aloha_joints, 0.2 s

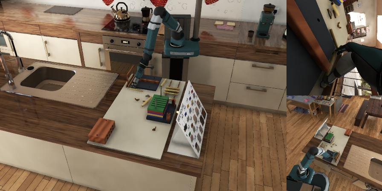R joints 39 37 124 -27 -39, 459 -339 24, -5 -44 -89, 99 -16 3, 96, tips 15 -17 121, 21 111 122, 4 107 125. Torso joints 718. Base. Camera 2266 -75 1227, -80 -9 -59, -9 100 -2
[0.687, 0.650, 2.173, -0.478, -0.674, 1.00, 0.015, -0.017, 0.121, 0.021, 0.111, 0.122, 0.004, 0.107, 0.125, 0.718, 0.000, 0.000, 0.000]

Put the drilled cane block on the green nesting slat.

[0.687, 0.652, 2.172, -0.478, -0.674, 0.99, 0.015, -0.010, 0.123, 0.021, 0.107, 0.123, 0.004, 0.104, 0.125, 0.718, 0.000, 0.000, 0.000]
